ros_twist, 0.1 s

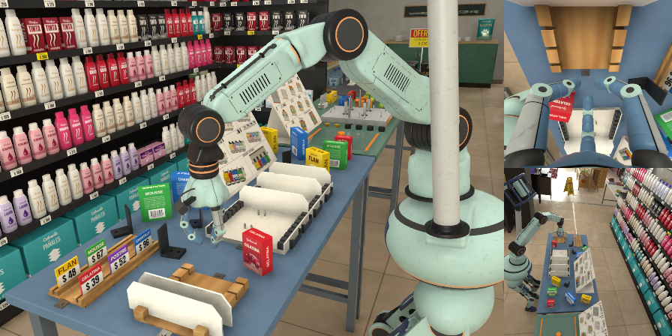R 334 489 111, 2 -2 -100, 91 -41 3, 25, tips 0 -21 146, 17 10 147, -18 10 146. Base. Camera -177 1111 565, 50 -79 -35, -85 -53 -3

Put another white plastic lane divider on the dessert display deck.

twist: {linear: {x: -0.026, y: 0.267, z: -0.005}, angular: {x: 0.01, y: 0.03, z: 0.00}}
gripper: {position: 0.025}
thumb: {thumb_x: 0.000, thumb_y: 0.000, thumb_z: 0.000}
index: {index_x: 0.000, index_y: 0.000, index_z: 0.000}
middle: {middle_x: 0.000, middle_y: 0.000, middle_z: 0.000}
cmd_vel: {linear: {x: 0.000, y: 0.000}, angular: {z: 0.00}}
